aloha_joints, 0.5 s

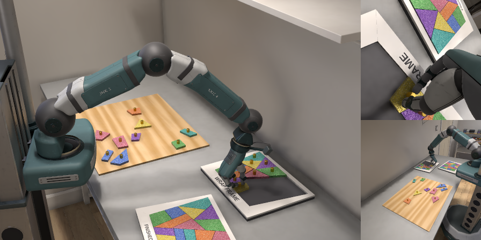R joints 0 56 79 65 155, 596 -4 30, 24 25 -94, -89 -33 -32, 5, tips 21 22 126, 19 45 117, 5 40 64. Torso joints 628. Base. Camera 302 -1335 985, 8 88 -46, 99 -11 -4
[0.008, 0.986, 1.370, 1.132, 2.704, 0.05, 0.021, 0.022, 0.126, 0.019, 0.045, 0.117, 0.005, 0.040, 0.064, 0.628, 0.000, 0.000, 0.000]

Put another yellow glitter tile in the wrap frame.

[0.007, 0.979, 1.391, 1.118, 2.705, 0.03, 0.020, 0.021, 0.126, 0.019, 0.043, 0.116, 0.005, 0.040, 0.064, 0.628, 0.000, 0.000, 0.000]
